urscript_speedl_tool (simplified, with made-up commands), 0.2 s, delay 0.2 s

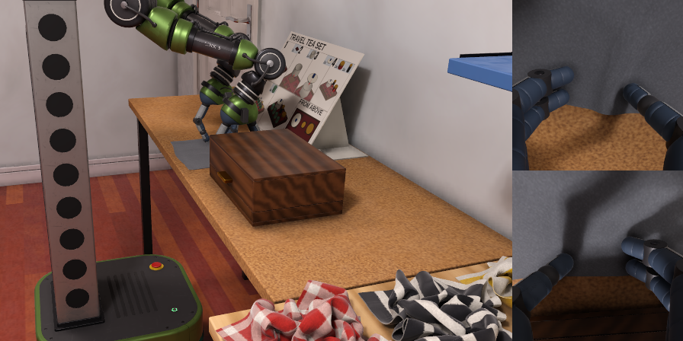R -32 465 1335, -2 100 7, 93 -1 35, 46, tips 0 -31 146, 12 30 147, -12 33 147. L -91 465 1502, 3 100 -6, -93 1 -36, 47, tips 0 32 145, 12 -29 147, -12 -33 146. Base. Camera 1263, 1 35 94, 100 -3 0

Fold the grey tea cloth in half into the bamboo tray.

right: speedl(in_tool([0.000, 0.000, 0.000, 0.00, 0.00, 0.00]), a=5)
right: rq_move(186)
right: set_thumb([0.000, 0.007, -0.004])
right: set_index([0.000, -0.018, -0.005])
right: set_middle([0.000, 0.008, 0.004])
left: speedl(in_tool([0.000, 0.000, 0.000, 0.00, 0.00, 0.00]), a=5)
left: rq_move(181)
left: set_thumb([0.000, -0.013, 0.001])
left: set_index([0.000, 0.015, 0.000])
left: set_middle([0.000, -0.023, 0.005])
set_base([0.000, 0.000, 0.00])
